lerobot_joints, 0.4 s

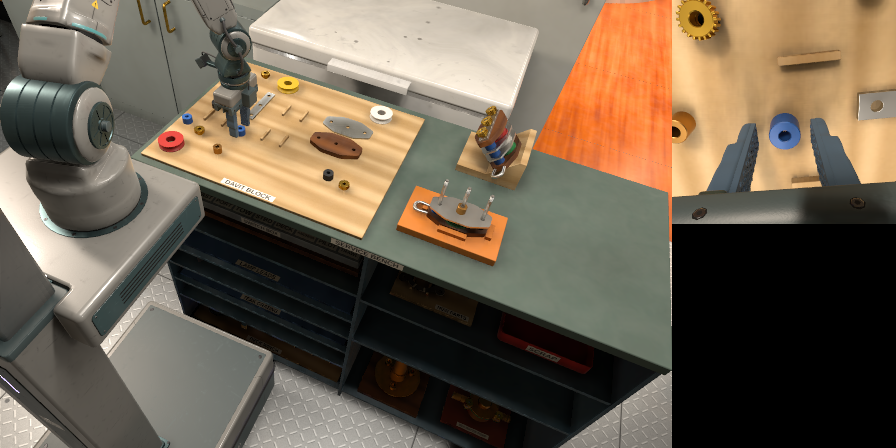R joints -15 46 -20 120 43 21 53, 485 -14 832, 0 -1 -100, 100 -4 0, 40. Torso joints 586. Base. Camera -315 -535 1585, 62 20 -76, 38 -92 7
{"j1.pos": -15.3, "j2.pos": 46.4, "j3.pos": -20.1, "j4.pos": 119.7, "j5.pos": 42.6, "j6.pos": 20.9, "j7.pos": 52.8, "grip.pos": 36, "t1.pos": 585.7, "forward.pos": 0.0, "left.pos": 0.0, "turn_left.pos": 0.0}

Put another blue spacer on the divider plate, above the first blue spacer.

{"j1.pos": -15.0, "j2.pos": 46.7, "j3.pos": -19.8, "j4.pos": 119.6, "j5.pos": 42.5, "j6.pos": 20.6, "j7.pos": 52.3, "grip.pos": 0, "t1.pos": 585.7, "forward.pos": 0.0, "left.pos": 0.0, "turn_left.pos": 0.0}
